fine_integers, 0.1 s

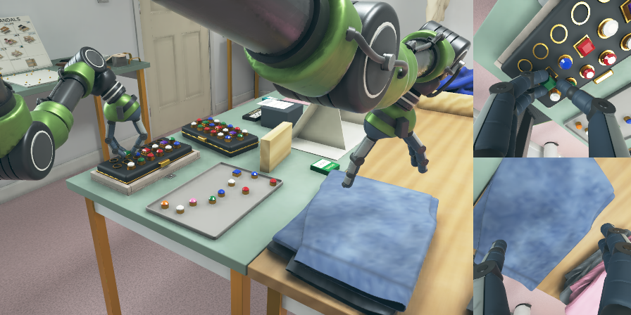R 722 -21 160, 19 6 -98, 91 -39 15, 126, tips 0 -75 146, 12 74 147, -12 74 147. L 417 540 82, 1 -1 -100, 89 -46 1, 11, tips 0 14 145, 12 -14 146, -12 -13 146. Camera 108 -409 503, 52 74 -42, 82 -57 -1
72237,-2105,16042,25577,17034,2888,12610,0,-7484,14560,1152,7362,14674,-1151,7362,14674,41748,54039,8178,26774,16257,18,1060,0,1426,14456,1152,-1365,14609,-1152,-1323,14632

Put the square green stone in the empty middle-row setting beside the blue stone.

72238,-2129,16034,25582,17038,2886,12610,0,-7483,14560,1151,7360,14675,-1152,7360,14675,41653,54426,7766,26697,16534,-5,0,0,500,14083,1152,-526,14329,-1152,-457,14332
